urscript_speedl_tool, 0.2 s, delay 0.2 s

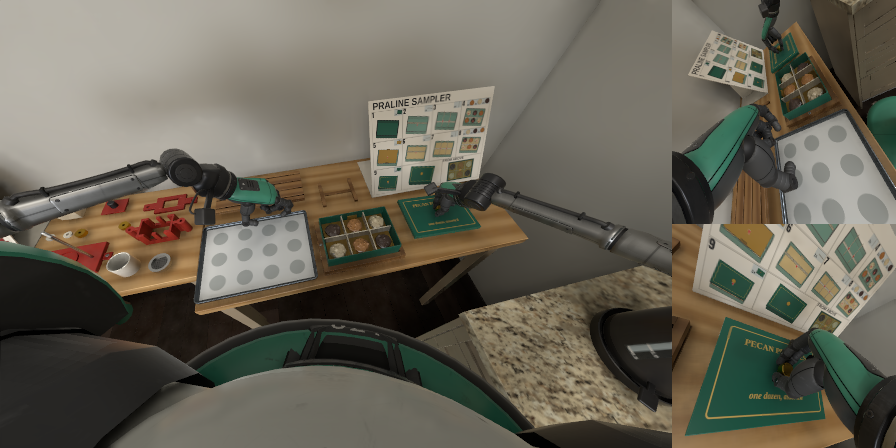R 318 553 427, 0 100 -1, 16 1 99, 13, tips 18 33 124, 21 61 126, 3 62 127, -10 40 66, -22 39 60. L -164 457 320, -1 100 0, -92 -1 -39, 35, tips 15 -12 111, 15 -81 112, 6 -44 74, -10 -40 66, -21 -39 60. Base. Head 8 56. Camera 609, 0 83 56, 100 0 0

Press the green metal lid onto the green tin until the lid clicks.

speedl(in_tool([0.159, -0.084, -0.083, 0.03, 0.00, 0.13]), a=5) # right
rq_move(255) # right
set_thumb([0.000, 0.000, 0.000]) # right
set_index([0.000, 0.000, 0.000]) # right
set_middle([0.000, 0.000, 0.000]) # right
set_ring([0.000, 0.000, 0.000]) # right
set_little([0.000, 0.000, 0.000]) # right
speedl(in_tool([0.000, 0.000, 0.000, 0.00, 0.00, 0.00]), a=5) # left
rq_move(161) # left
set_thumb([0.000, 0.000, 0.000]) # left
set_index([0.000, 0.000, 0.000]) # left
set_middle([0.000, 0.000, 0.000]) # left
set_ring([0.000, 0.000, 0.000]) # left
set_little([0.000, 0.000, 0.000]) # left
set_base([0.000, 0.000, 0.00])
set_head([0.00, 0.00])
